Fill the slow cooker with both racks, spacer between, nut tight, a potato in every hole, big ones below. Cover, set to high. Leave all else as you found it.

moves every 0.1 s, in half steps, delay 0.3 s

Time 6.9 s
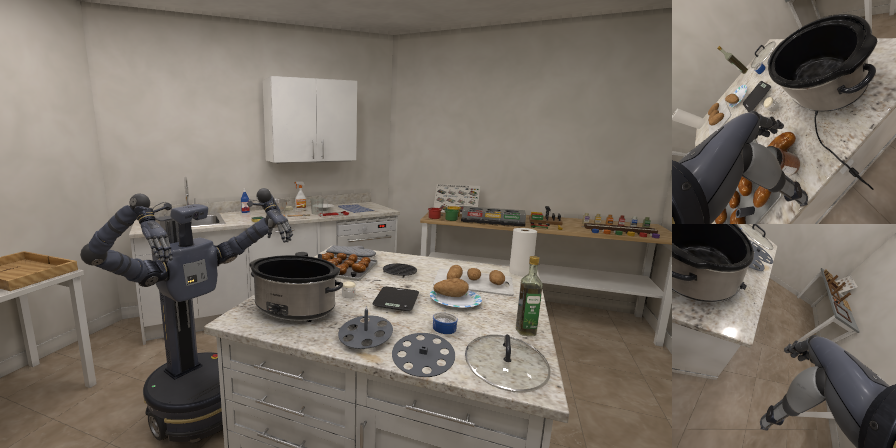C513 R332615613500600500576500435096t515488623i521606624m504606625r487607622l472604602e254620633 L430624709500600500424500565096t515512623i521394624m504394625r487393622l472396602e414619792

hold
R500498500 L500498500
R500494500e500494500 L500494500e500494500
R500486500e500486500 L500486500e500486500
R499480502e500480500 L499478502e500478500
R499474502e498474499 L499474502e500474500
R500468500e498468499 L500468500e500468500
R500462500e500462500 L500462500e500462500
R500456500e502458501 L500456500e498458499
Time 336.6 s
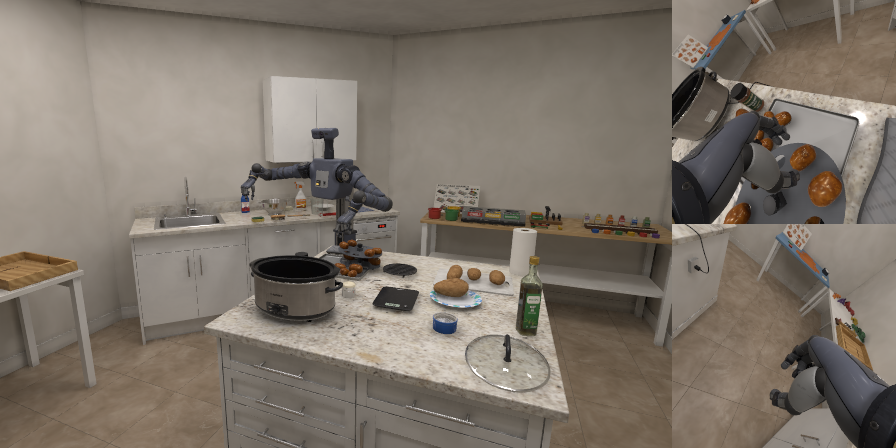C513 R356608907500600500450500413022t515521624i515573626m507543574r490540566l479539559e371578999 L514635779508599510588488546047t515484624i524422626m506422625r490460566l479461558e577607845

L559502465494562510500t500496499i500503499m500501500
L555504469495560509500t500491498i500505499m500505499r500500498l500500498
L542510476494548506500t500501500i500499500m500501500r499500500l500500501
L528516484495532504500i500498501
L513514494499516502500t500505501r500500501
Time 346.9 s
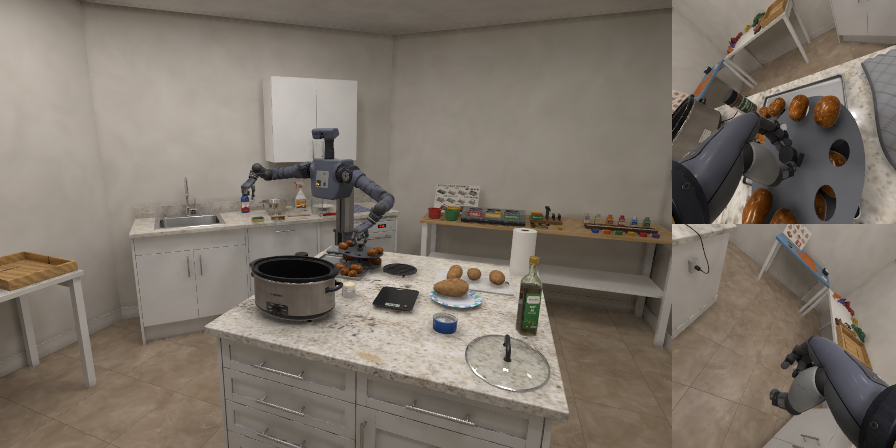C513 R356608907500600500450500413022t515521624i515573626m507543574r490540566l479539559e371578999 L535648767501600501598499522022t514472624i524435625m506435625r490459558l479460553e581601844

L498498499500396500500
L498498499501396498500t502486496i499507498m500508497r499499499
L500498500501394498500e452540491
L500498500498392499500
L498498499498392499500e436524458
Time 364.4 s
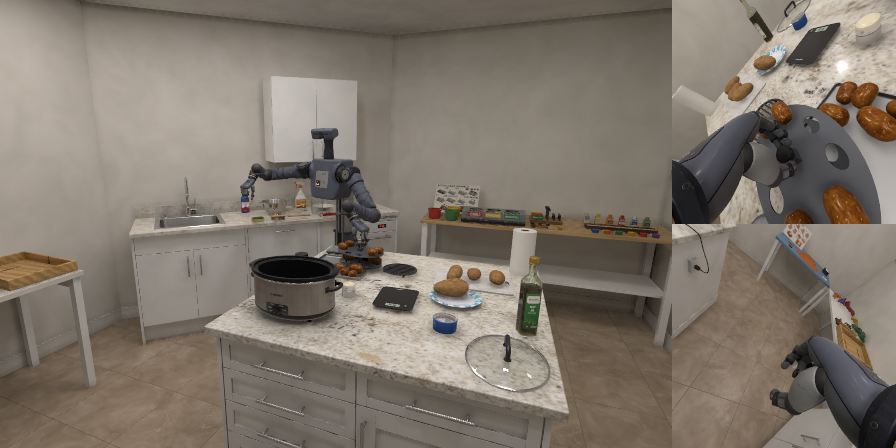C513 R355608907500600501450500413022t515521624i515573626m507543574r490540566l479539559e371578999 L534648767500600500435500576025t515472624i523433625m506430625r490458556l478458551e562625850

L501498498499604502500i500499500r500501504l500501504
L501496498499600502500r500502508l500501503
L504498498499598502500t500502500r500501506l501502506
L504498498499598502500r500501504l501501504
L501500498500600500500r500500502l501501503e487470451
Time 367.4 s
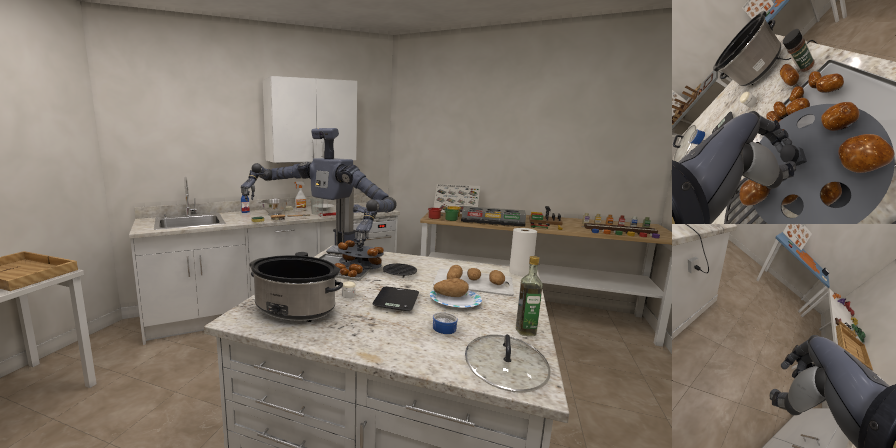C513 R356608907500600500450500413022t515521624i515573626m507543574r490540566l479539559e371578999 L536648767500600501545499589021t515472624i523435625m506438625r490459557l478459552e584610857

L501498503499396497500t501490497i499507498m500503498e441520454
L502498501501404498500t500497499i500502499m500501499r501500500
L502498501501424498500t500501500i500499500m500499500
L502498501499486497500t501501500i500497500m500497501
L502498501500548500500t501502500i500496500m500496500
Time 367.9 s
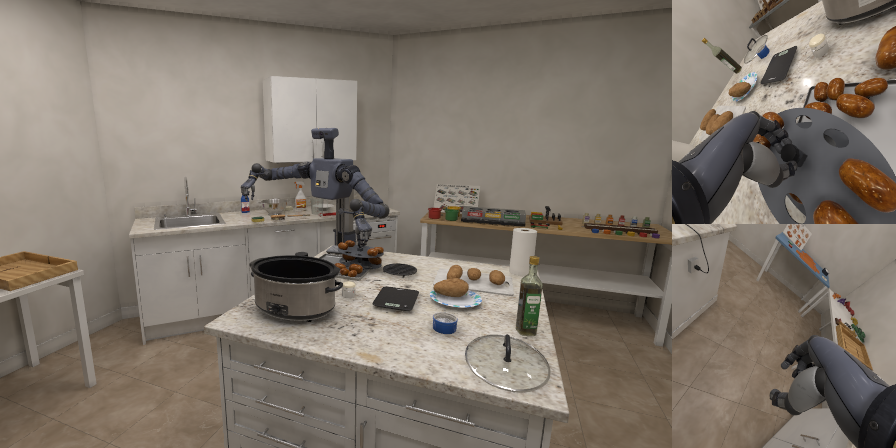C513 R356608907500600500450500413022t515521624i515573626m507543574r490540566l479539559e371578999 L536648768500600500453500588020t516472624i524434625m505439624r490458556l478458551e573619853

L502498501500584500500t501503500i500496500m500496500e570472538
L500498500500600500500i500498500
L497500501500606500500t500501500m500496501r500502502l500501502
L496500500500606500500r499501504l500502503
L497498498499602502500
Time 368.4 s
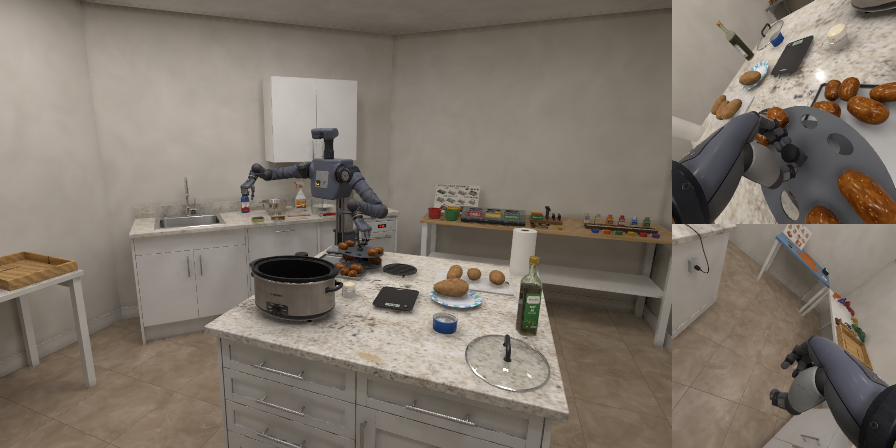C513 R356608907500600500450500413022t515521624i515573626m507543574r490540566l479539559e371578999 L536648768501600500456500590027t516475624i524431625m505435624r491458556l478458551e574618853

L497498498501598503500r500500502l500500502
L498498499501596503500r500500501
L501498498499596502500e494474466
L501500498499598502500r500500502l501500501
L498500499501602503500
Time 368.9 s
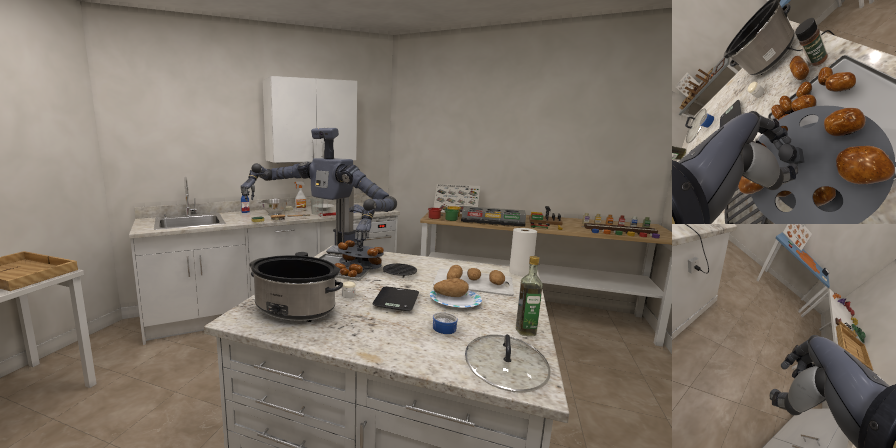C513 R356608907500600500450500413022t515521624i515573626m507543574r490540566l479539559e371578999 L535648768501600501548498587031t516476624i524430625m505431625r490459560l478460554e587607857

L498500499501596503500m501500500
L498498499499586502500r500500502l500500501
L500498500500578500500t499498500i500501500m501502500r500501504l500501504
L501498498500574500500t499490500i500509500m500510500
L501498498500574500500t499489500i500510500m500511500
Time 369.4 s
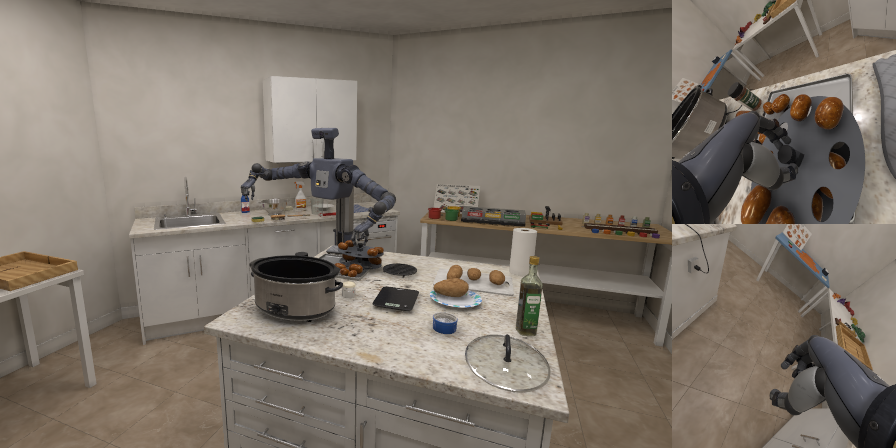C513 R356608907500600500450500413022t515521624i515573626m507543574r490540566l479539559e371578999 L535648768501600501599499515031t516476624i524430625m506431625r490459562l479460555e581599843

L498498499500552500500t500495500i500505501m500501500
L500498500500522500500t500495498i499497500m500502498r500500499
Lt500488496i499500499m500503497r500500497l501500497
Lt500486495i499503498m499507497
Lr500500497
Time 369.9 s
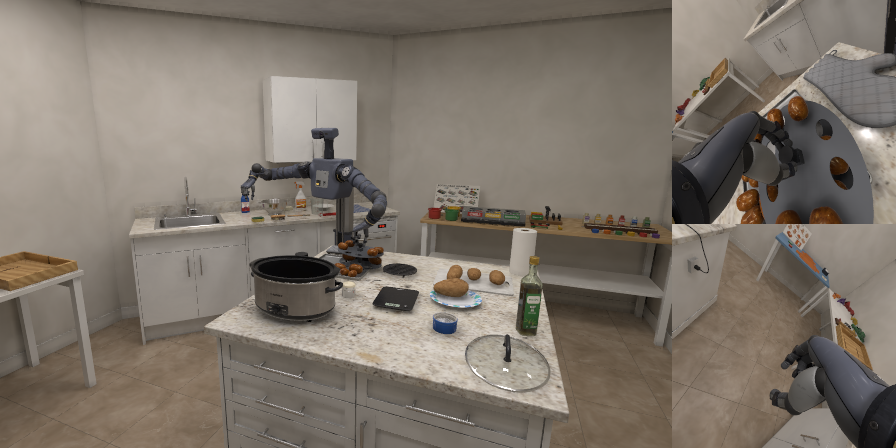C513 R355608907500600500450500413022t515521624i515573626m507543574r490540566l479539559e371578999 L535648768500600500588500452022t516473625i524436626m506435627r490460566l478461559e565595829

L497498501498478499500t500485496i499507498m500510497r500500497l501500498
L496498502498448499500l500500498
L499498502500432500500t499485496r500500497l500500498
L502498501499428502500i500504499r500500497l500500498
L500498500499424502500l500499498
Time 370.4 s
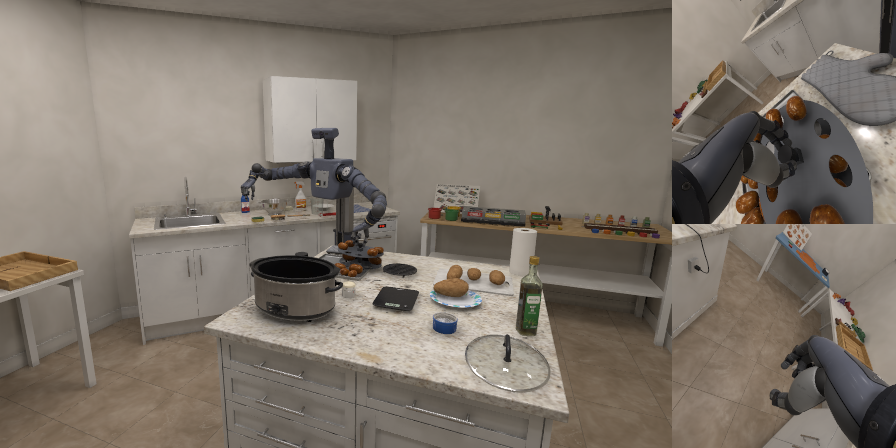C513 R356608907500600501450500413022t515521624i515573626m507543574r490540566l479539559e371578999 L535648768501600500590500455021t516471624i523435625m506434625r491460562l479461556e566596830

L499498502500416500500t501487496i500503499m499508497r499499498l500499498e552520565
L499498502500408500500t501489497i499502499m499507497l500499498
L500498500500406500500t501488497m499508497
L499498502500408500500t501486496i499504499m500509497r500499499l500499499e517536551
L499498502500408500500t501485496m500510497e502544540
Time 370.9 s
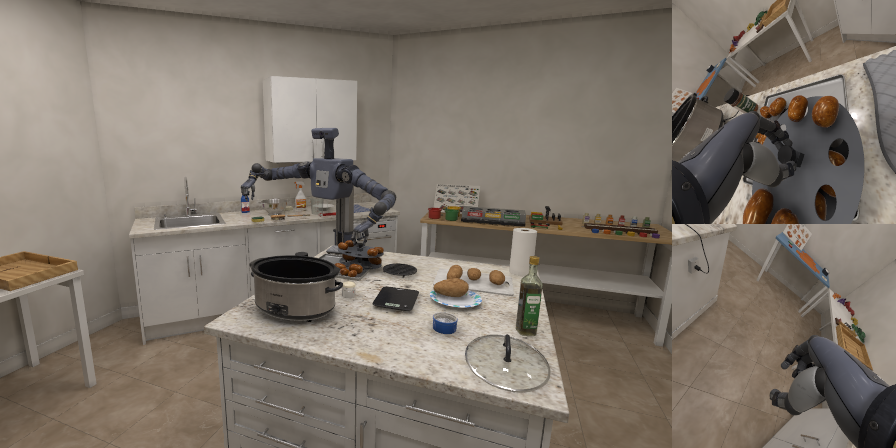C513 R356608907500600500450500413022t515521624i515573626m507543574r490540566l479539559e371578999 L535648768500600500597499524021t515472624i524436625m507434626r490460558l479460553e583598845

L500498500500408500500i500505499r500499499l500499499
L500500500500406500500m499511496r500499499
L500500500500404500500t500488497i499504499m499509497
L500498500500412500500t500496499i499502500m500503499
L500498500500428500500t500501500i500499500m501500500r500501501l500500501
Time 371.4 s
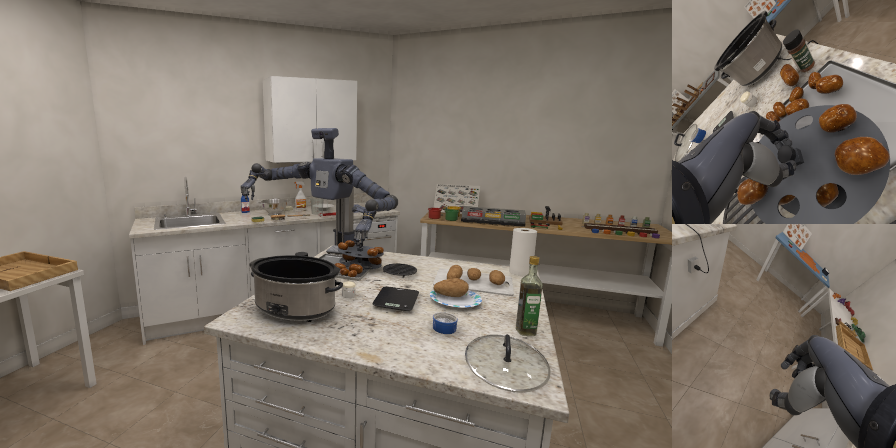C513 R356608907500600501450500413022t515521624i515573626m507543574r490540566l479539559e371578999 L535648768500600500545500589021t515471624i524435625m507434626r490459557l478459551e587606857

L500498500501480498500t500502500i500498500m501498500
L502500501501540498500t500503500i500497500m500497500
L503500502501576498500t500503500i500496500m500496500
L503500502500590500500i500498500
L501498498502594501500t500502500i500499500m500499500r500500502l500500501
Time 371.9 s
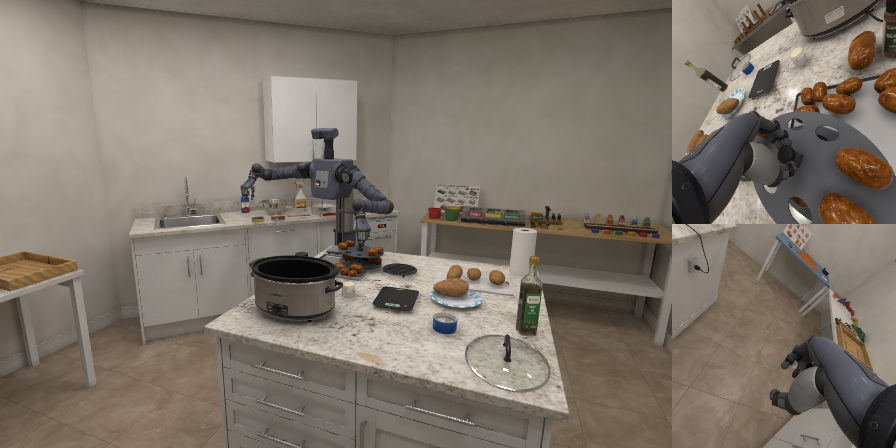C513 R355608907500600501450500413022t515521624i515573626m507543574r490540566l479539559e371578999 L534648768500600500483500599024t515473624i524434625m507432626r490459557l478458551e581612855

L499498497501594503500e511468485
L499498497499592502500l500500501
L501500498499592502500i500499500r500500502l501502503
L501498498499594502500t500501500m500501499l501501503
L500498500499594502500r500499504l500501503
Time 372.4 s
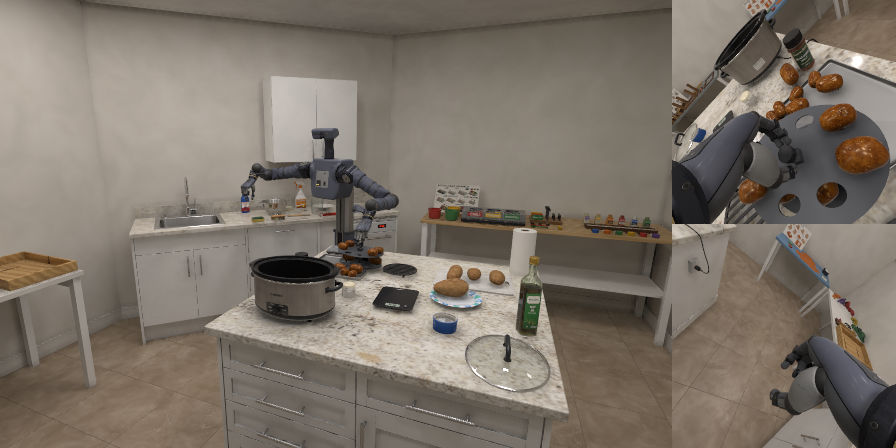C513 R356608907500600500450500413022t515521624i515573626m507543574r490540566l479539559e371578999 L535648768501600501559499581031t515476624i524431625m507429626r490459558l478458552e588603855

L500498500500588500500r500499504l501501504
L501498498500578500500l501502503
L501498498500572500500t500496500i500504500m500504500r500501504l501501503
L500500500500572500500t500488500i500511500m500512500
L497500501500568500500t500495500i500504500m500503500
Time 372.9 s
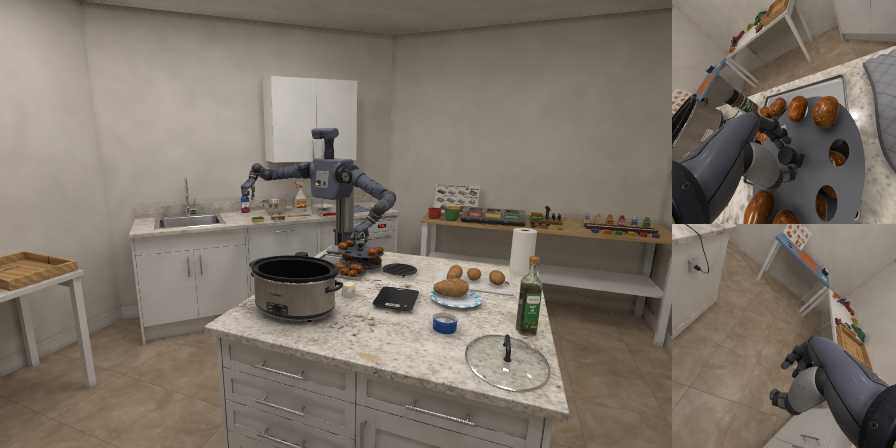C513 R356608907500600500450500413022t515521624i515573626m507543574r490540566l479539559e371578999 L535648768501600500600499507032t515477624i524430625m507430625r490459563l478460556e581596841

L497498501500542500500t501495499m499501499r500500499
Lt501488496i499502498m499502497r500500497l500500498
Lt501483495i499504498m499505497
L499498502500500500500t500485495i499505498m500505498r500500497l501500497
L497498501t500485495i499507498m500507498r500500497l501499497
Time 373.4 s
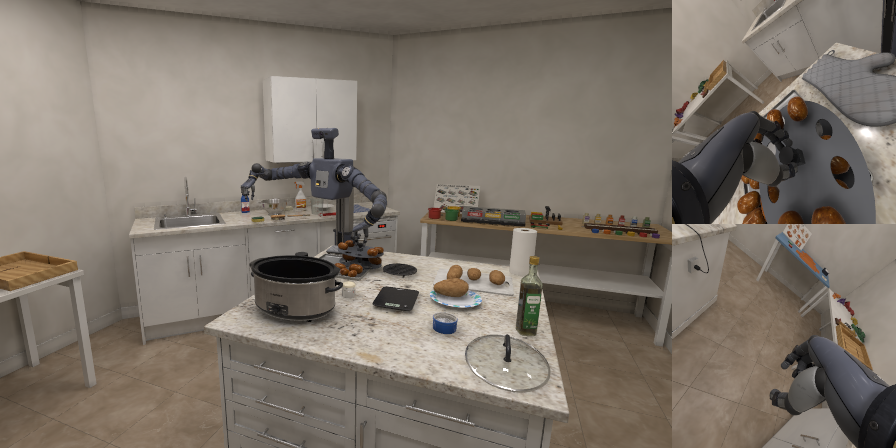C513 R356608907500600500450500413022t515521624i515573626m507543574r490540566l479539559e371578999 L535647768500600500587500451025t515474625i524435626m507434625r490460566l479461559e565595829

Lt500485496
Lr500500497l500500498
Li499506499r500500497l500500498
Le493512500
Lr500499497l500499498e487522502
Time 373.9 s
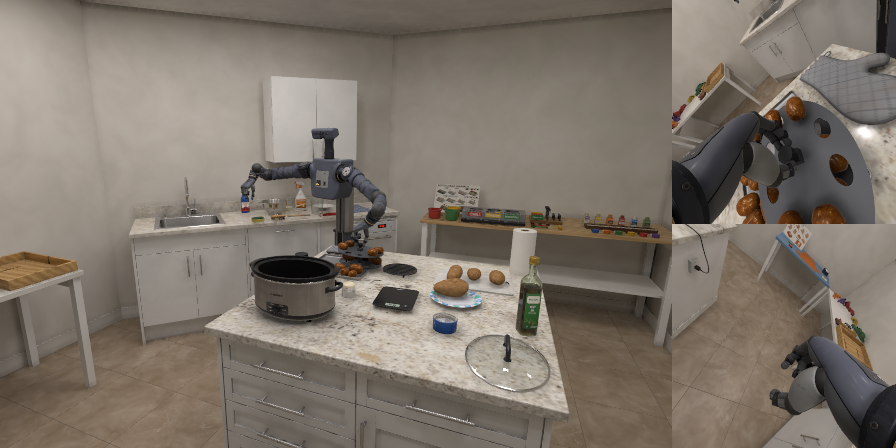C513 R356608907500600500450500413022t515521624i515573626m507543574r490540566l479539559e371578999 L535648768500600500586500450022t515472624i524435625m506435624r490460561l479460555e565595829

Le483524502
Le481524501
Lr499499499l500499499e478524501
hold
hold
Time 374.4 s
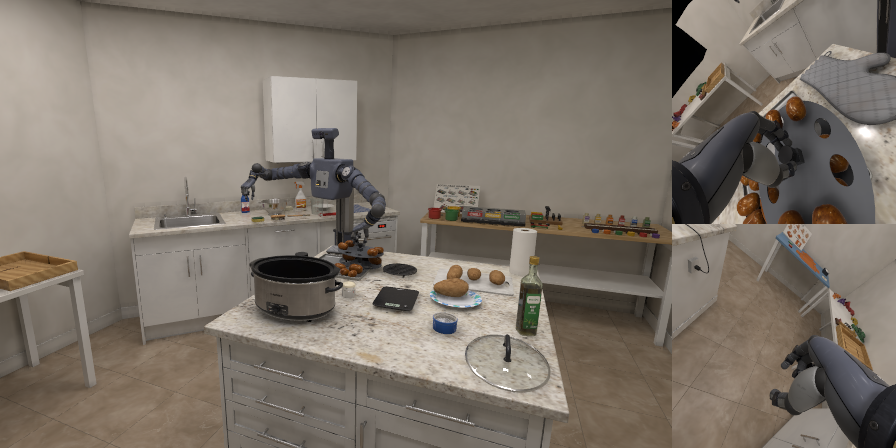C513 R356608907500600500450500413022t515521624i515573626m507543574r490540566l479539559e371578999 L535648768500600500586500450022t515472624i524435625m506435625r491459558l479460553e562599829

L498498499499468497500r500499499l500499499e532508521
L498498499499436497500
L501498503500418500500t500487497i499505499m500505499r500499499
L499498502499408502500t500489497i499504499m501504499e547552574
L500498500499402502500t501488497
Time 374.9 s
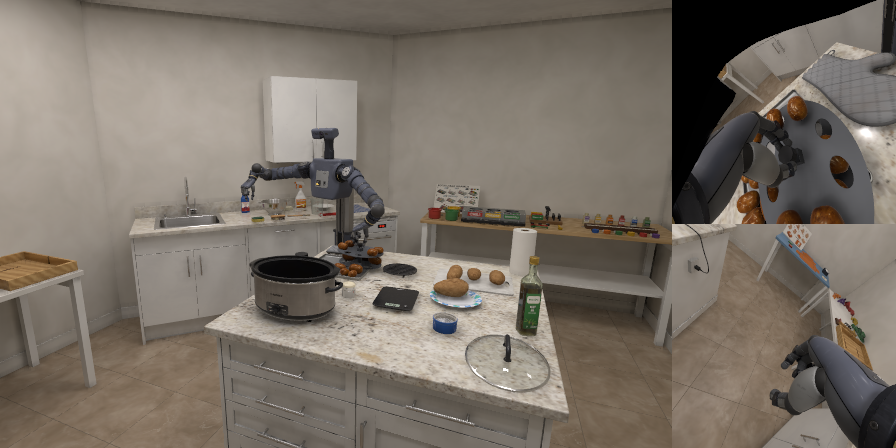C513 R356608907500600500450500413022t515521624i515573626m507543574r490540566l479539559e371578999 L535648767501600500591499458022t515472624i524435625m506435625r490458557l478458551e562602831

L500500500500402500500t502487496i499505498m500506498e520558574
L500500500500402500500t502485496i499506498
L500500500500402500500i499507498m499508497
L501498498500402500500t503485496e487544543
L501498498500402500500
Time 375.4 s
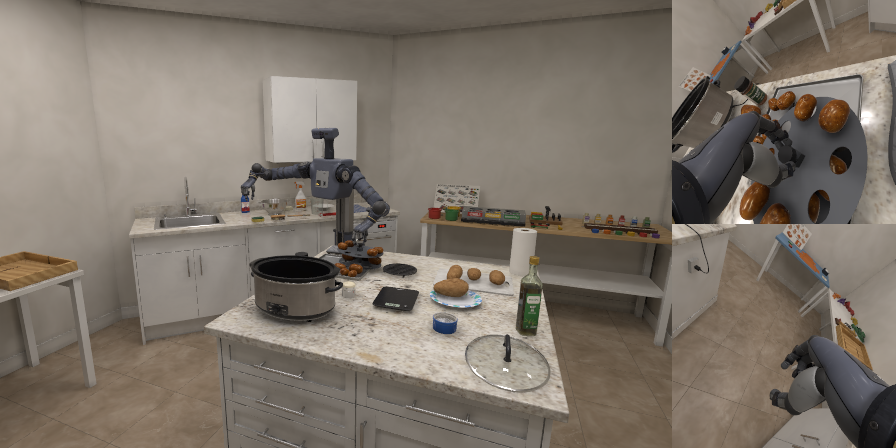C513 R356608907500600500450500413022t515521624i515573626m507543574r490540566l479539559e371578999 L535648768501600500591499541022t513472624i524435625m507434625r490457556l478458551e573616849

L503498499498402499500
L501500498499402497500
L501500498501402498500
L503498499500402500500
L503498499500402500500
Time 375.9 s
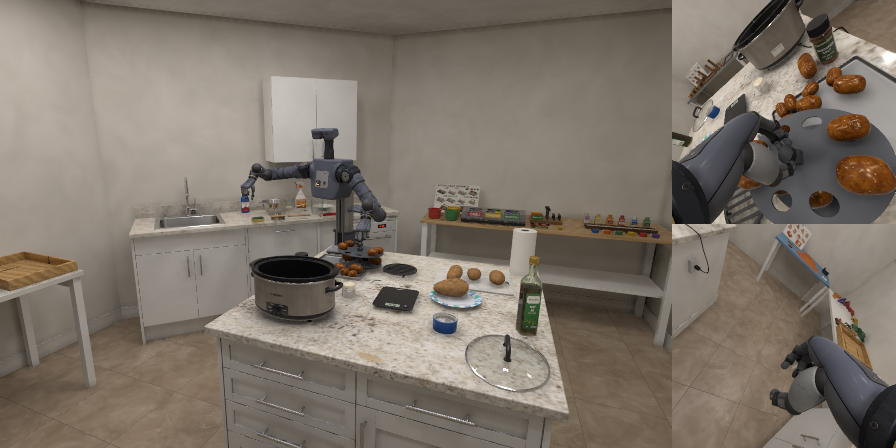C513 R356608907500600500450500413022t515521624i515573626m507543574r490540566l479539559e371578999 L535648768500600500523500597022t514471624i524434625m506434625r490457556l478458551e569627860

L502500501501402498500t501489497i499506498m500505498
L502498501501412498500t500496499i500502499m500502499
L502498501501432498500t500501500i500499500m500499500
L503498502501490498500t500502500i500498500m500498500
L503500502500552500500t500503500i500496500m500496500
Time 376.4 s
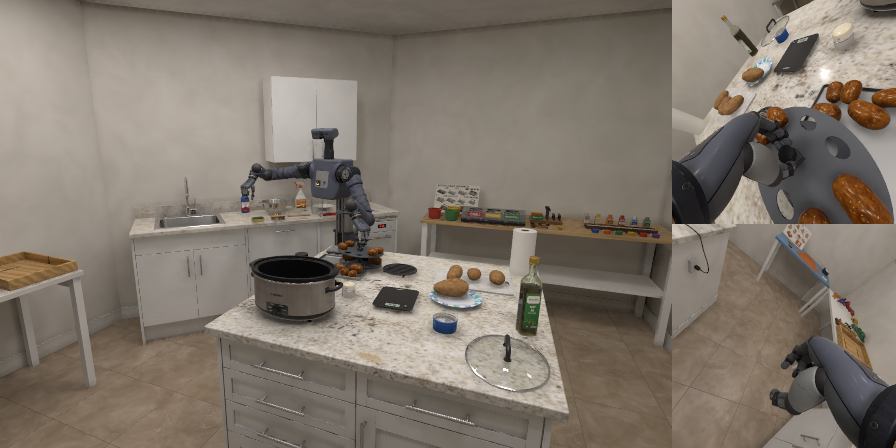C513 R356608907500600500450500413022t515521624i515573626m507543574r490540566l479539559e371578999 L535648767500600500436500577022t514471624i524434625m506434625r490457556l478458551e550633853

L503500502500588500500
L502498501500604500500t500502500m500498500
L500498500500610500500t500502500r500501502l500500502
L500498500499610502500t501502500i499500500r500502506l501502505
L498498499499610502500r500501505l501503506
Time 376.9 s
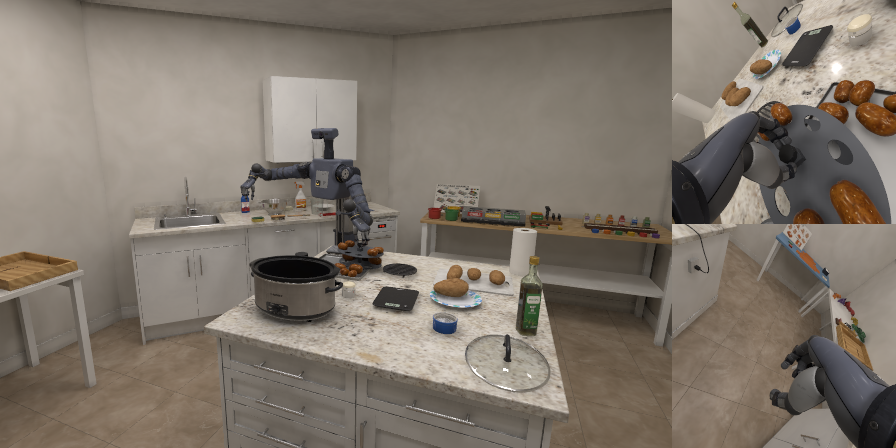C513 R356608907500600500450500413022t515521624i515573626m507543574r490540566l479539559e371578999 L535648768501600500442500581029t514475624i524431625m506431625r490457556l478458551e551633854

L500496500499610502500r500501503l500502503
L500496500499610502500r500502503l500500502
L500498500499608502500r500502503l500500502
L501498498501608503500r500501503
L499498497501610503500r500500502e491446432
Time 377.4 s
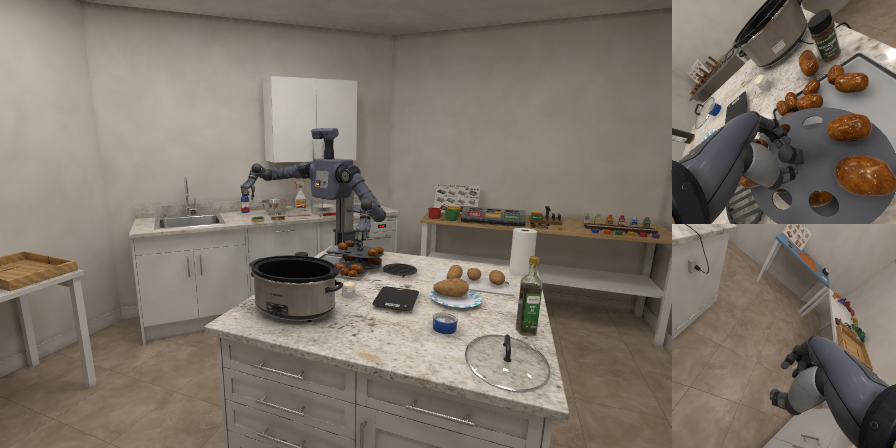C513 R356608907500600500450500413022t515521624i515573626m507543574r490540566l479539559e371578999 L535648768502600501539498592032t515477624i524430625m506430625r490459561l479460556e571625859

L497498498500610504500l500500501
L498498499501606503500t500496500i500502500m500503500r500499502l501501502
L501496498499596502500t500488500i500510500m500511500
L503496499499580502500m500511500
L500496500500548500500t500499499i500502500m500501500
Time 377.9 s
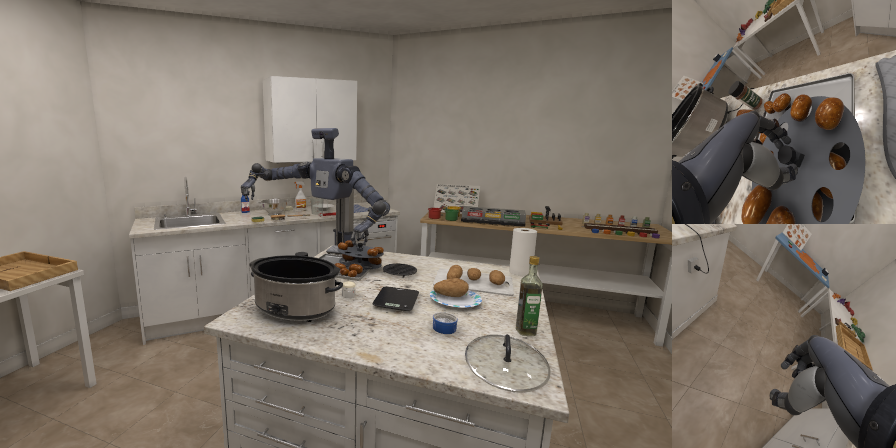C513 R356608907500600500450500413022t515521624i515573626m507543574r490540566l479539559e371578999 L535648768501600500599499514032t515477624i523430625m506430625r490461565l478460558e573610844

Lt500494497i500497499m500500498r500500499l500500499
L499500502500502500500t500488496i499500499m500503497r500500497l500500497
Lt500484495i499503498m500505497l501500497
L499498502500494500500t500486496i499504499r500500497
L497498501500468500500t500486496i499505499m500508497r500500497l501499497
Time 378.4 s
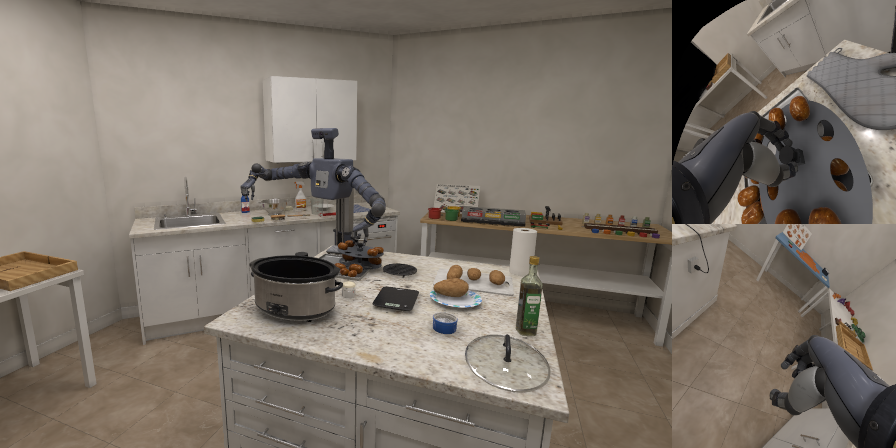C513 R356608907500600500450500413022t515521624i515573626m507543574r490540566l479539559e371578999 L535647767501600500591499458024t516474625i524435625m506434626r490460566l479461560e563601831

L497496501499438502500
L499498502499416502500r500500497
L500498500500404500500r500500497l500500498e546550575
L500498500500398500500
L500498500500398500500r500499497l500500498
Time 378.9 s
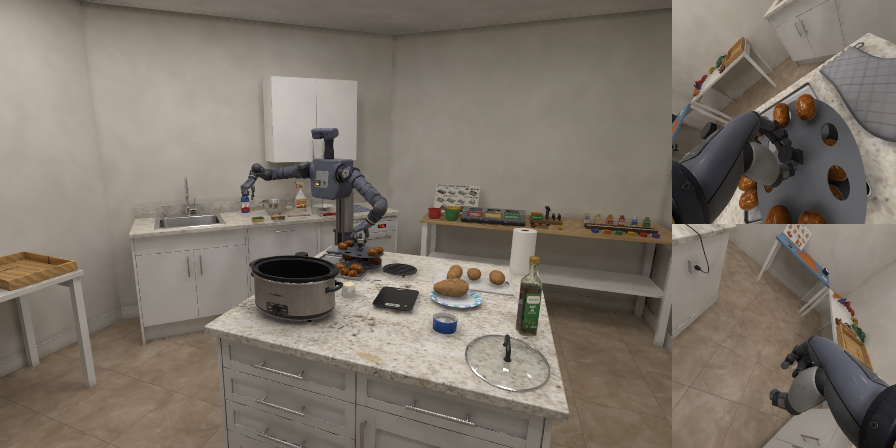C513 R356608907500600501450500413022t515521624i515573626m507543574r490540566l479539559e371578999 L535648767500600500598500480021t516472624i523435625m506435624r490460561l479460555e569604836

L500498500500398500500
L502498501500398500500e494544550
L503498499500398500500i500505499r499499499l500499499
L501498498500398500500
L500498500500398500500
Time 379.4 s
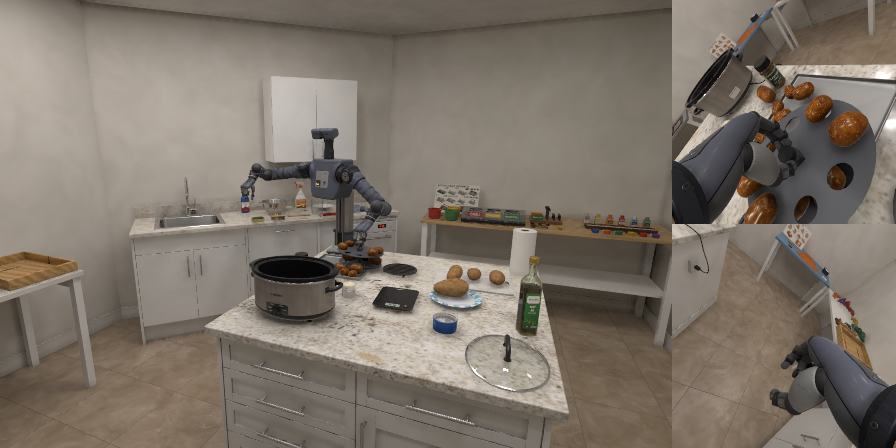C513 R355608907500600500450500413022t515521624i515573626m507543574r490540566l479539559e371578999 L535648768500600500574499567022t516471624i523435625m507434625r491459558l479460553e577617855

L500498500500398500500r500499499l500499499
L502498501501398498500
L502498501501400498500t500490498i499504499m499506498
L502498501501408498500t500497499i500501499m500502499
L502498501501428498500t500501500i500499500m500499500r500501501l500501501
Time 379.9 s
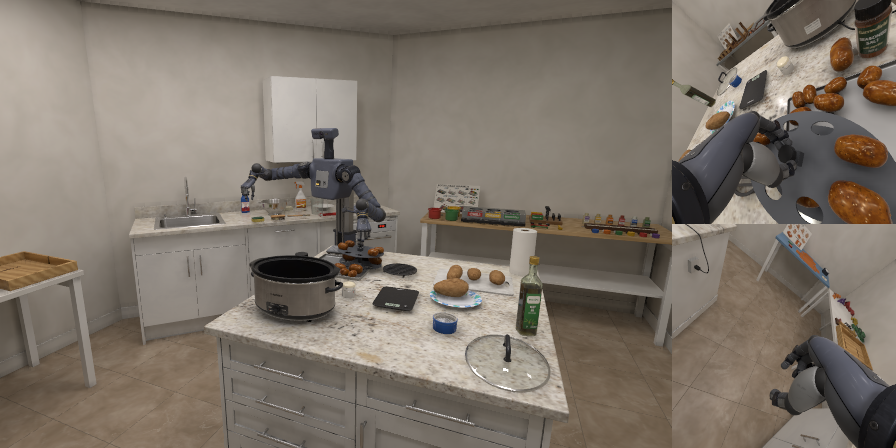C513 R356608907500600500450500413022t515521624i515573626m507543574r490540566l479539559e371578999 L535647767499600500488500599021t516471624i524435625m507434625r490458557l478459552e568627859

L502498501500488500500t500502500i500498500m500498500
L502498501500550500500t500503500i500497500m500497500
L502498504500586500500
L503500502500600500500
L502500501500606500500i500499500r500500501
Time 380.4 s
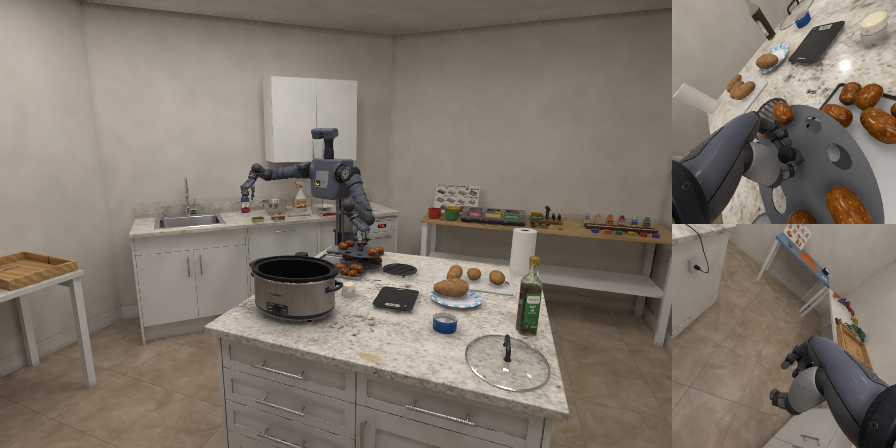C513 R355608907500600501450500413022t515521624i515573626m507543574r490540566l479539559e371578999 L535647767499600500431500572025t515473624i524434625m506432625r490459557l478459552e553631852

L498500499499606502500
L498498499499606502500
L500498500498606503500t500501500i500499500r500500503l501501502
L500498500498606503500r500501504l501501505
L501498498498606503500e508454454
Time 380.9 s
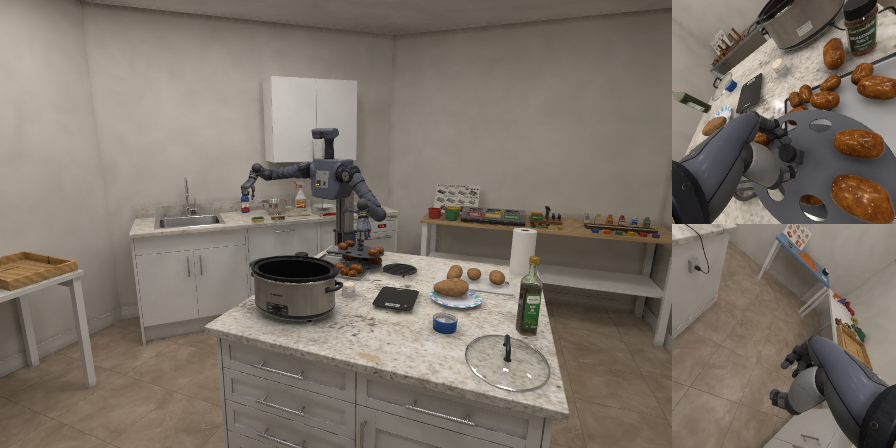C513 R356608907500600500450500413022t515521624i515573626m507543574r490540566l479539559e371578999 L535648768501600501514499599030t516475624i524431625m507430625r490459558l478459552e572625859

L499498497499606502500r500502503
L497498498499606502500r500500502l500500502
L498498499499604502500r500500502l500500502
L501498498499600502500t500498500i500502500m500503500r500499503l500500503
L501496498499590502500t499493500i500510500m500511500
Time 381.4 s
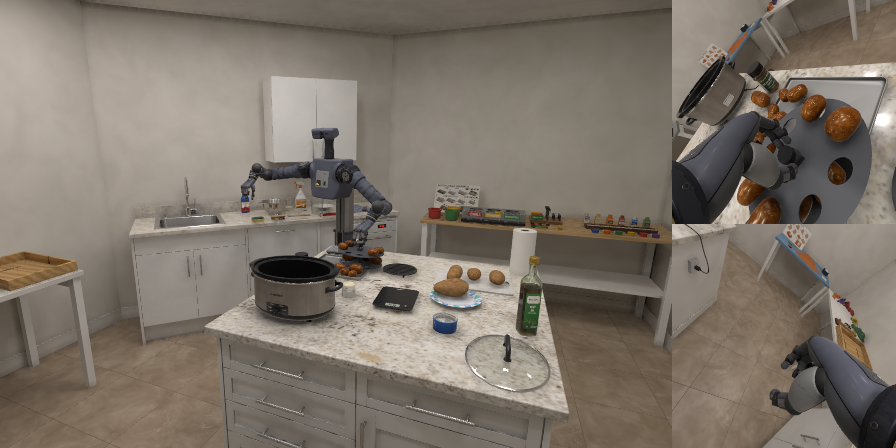C513 R356608907500600500450500413022t515521624i515573626m507543574r490540566l479539559e371578999 L535648768501600501590499543031t515476624i524430625m507430625r490460562l479461557e577612850

L501496498499578502500t499501500m500511500
L500498500500550500500t499499500i500502501m500499500
Lt500494498i499497499m499499498r500500499l500500499
Lt501486497i499499499m499500498r500500497l501500497
Li499502498m500504498
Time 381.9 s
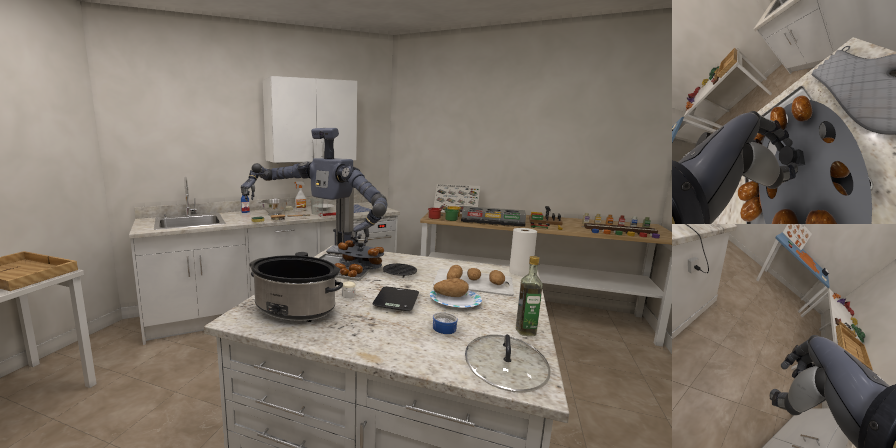C513 R356608907500600500450500413022t515521624i515573626m507543574r490540566l479539559e371578999 L535647768499600500590500457024t516475625i524436625m507436626r490460566l478461560e564599831

L499498502502496501500t501489498r500500497
L497498501500470500500t501490497i499504499m500505498r500500497l501500498
L497498501500440500500t501488497i499504499m500506498l500500498
L499498502500418500500r500500497l500500498e563534562
L499498502500408500500t502486496i499505499m500506498r500500497l500500498
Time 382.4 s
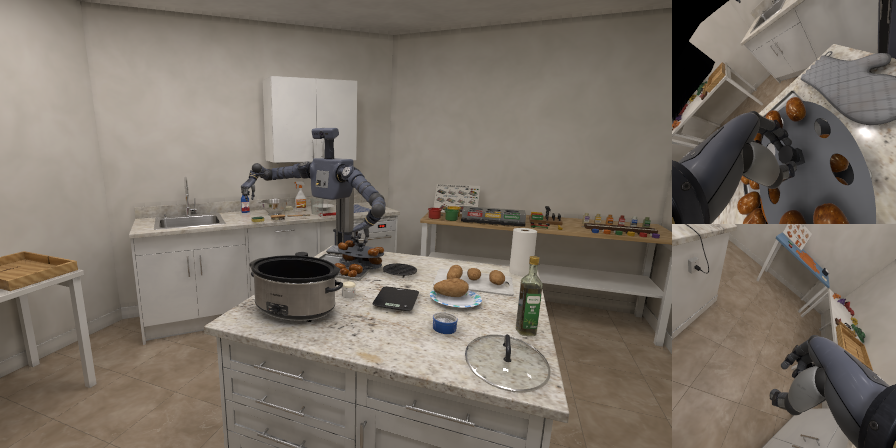C513 R356608907500600500450500413022t515521624i515573626m507543574r490540566l479539559e371578999 L535647767500600500587501451023t515473624i524434624m506435625r490460563l479461557e562599829

L500498500500402500500l500499498
L500498500500396500500r500499498l500499498
L500498500499394502500t503486497l500499498e525548572
L500498500497394501500
L500498500498394499500r499499499l500499498
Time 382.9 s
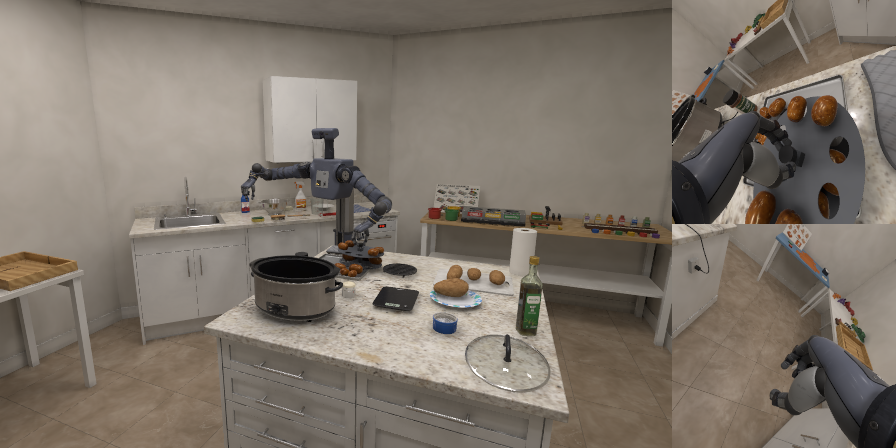C513 R356608907500600500450500413022t515521624i515573626m507543574r490540566l479539559e371578999 L535648767500600501597499522022t514472624i523435624m506436624r491460559l479460554e577607845

L500498500500394500500e481540526
L500500500500394500500
L500500500501394498500i499506499r500499499
L500498500501394498500
L501500498501394498500t502488497
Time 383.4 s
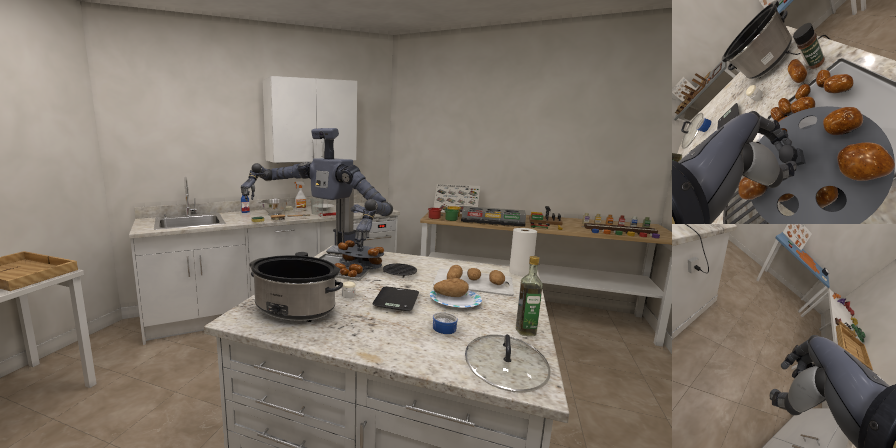C513 R356608907500600500450500413022t515521624i515573626m507543574r490540566l479539559e371578999 L535647767499600501535500594022t515472624i523434625m506436624r490459557l478459551e579618859

L500500500501402498500t500495499i500503499m500503499
L500500500501416498500t499500500i500500499m500499500r500501500
L500500500499466497500t499502500i500498500m500498500
L500498500499530497500t499503500i500497500m500497500
L503500502501576498500i500497500m500497500
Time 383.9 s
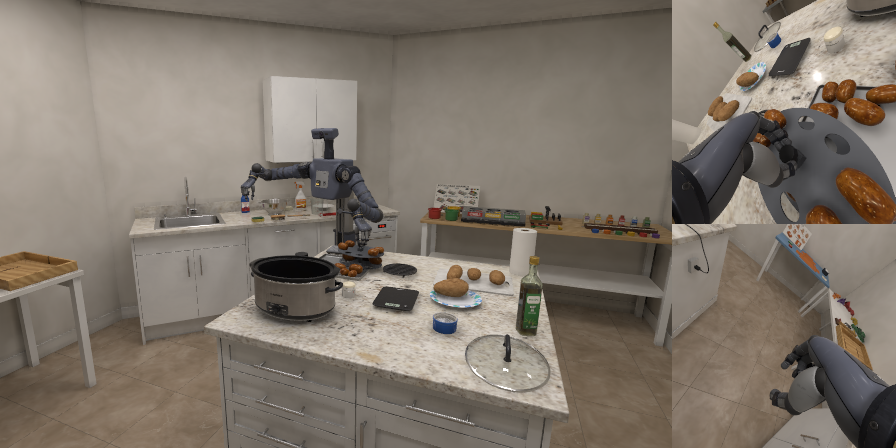C513 R356608907500600500450500413022t515521624i515573626m507543574r490540566l479539559e371578999 L536647767498600500442499582022t516472624i523434625m506436624r490458556l478458551e562627852

L503498502500598500500i500499500
L502498501499604502500t500501500m500498500r500500503l500501502
L498498499499606502500t500501500i500499500r500501504l500501503
L496500500499606502500l500501503
L497500501499606502500
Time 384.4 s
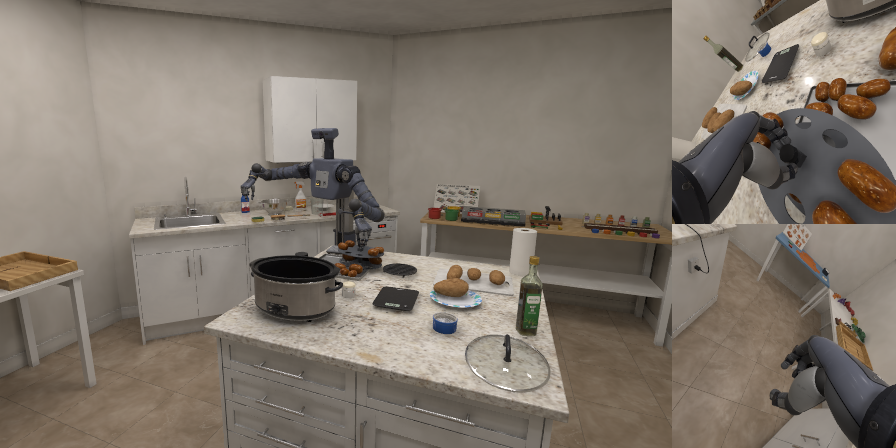C513 R356608907500600500450500413022t515521624i515573626m507543574r490540566l479539559e371578999 L536647768500600501469499595029t515475624i523431625m506432625r490459556l478458551e569625856

L500498500499604502500m500499500r500500502l500500502
L503498499499604502500m500499501
L501500498499606502500r500500502
L499498497498606503500r500500502l500500502
L498498499499600502500r500500502
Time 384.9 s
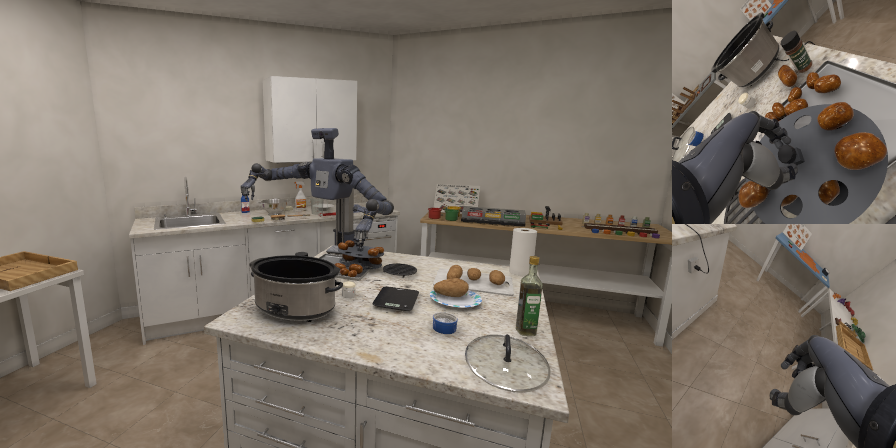C513 R356608907500600500450500413022t515521624i515573626m507543574r490540566l479539559e371578999 L535647768501600501562499578031t515476624i523430625m506431625r490460561l478460554e582613856

L498498499499592502500r500500502
L500498500501588503500t500494500i500505501m500507500r500500503l501501503
L500498500500582500500t500489500i500510501m500512500
L500496500500566500500t500489500i500511500
L500498500500536500500t500502500i500507500m500500499
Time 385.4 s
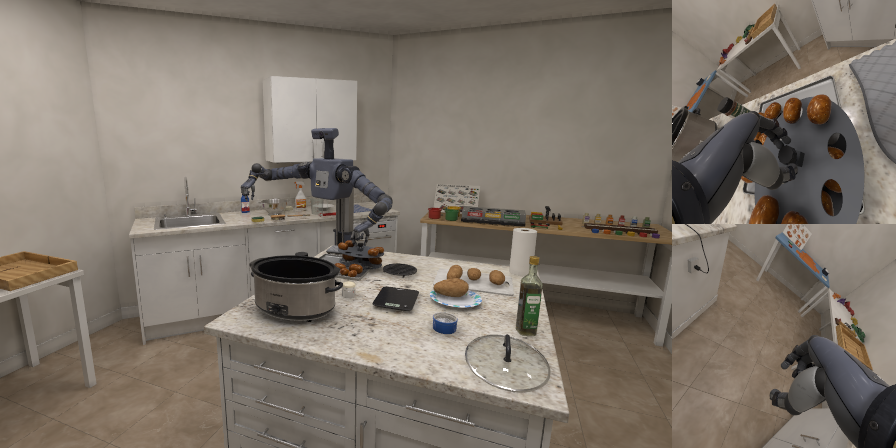C513 R356608907500600500450500413022t515521624i515573626m507543574r490540566l479539559e371578999 L535648768500600500600500495031t515476624i523430625m506430626r490460564l478460557e575602839

Lt500494498i500503499m499504498
Lt500487496i499505498m499507497r500500498l500500498
Lt500484495m500508497r500500497l501500497
Lt500486496
Lr500500497l501499497
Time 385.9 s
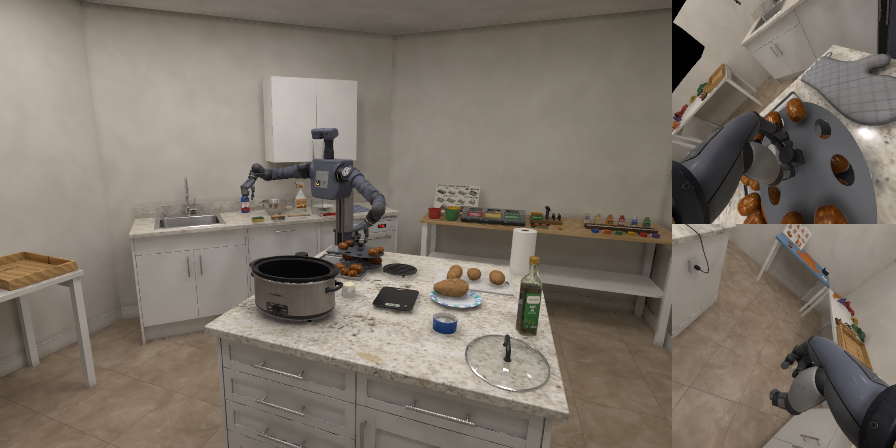C513 R355608907500600500450500413022t515521624i515573626m507543574r490540566l479539559e371578999 L535647768499600500587501450023t516474625i524437626m506435626r490460566l479461560e563597829

Li499506498r500500497
L498500499l500500498
Lr500500497l500500498
Ll500500498
Lr500499497l500499498
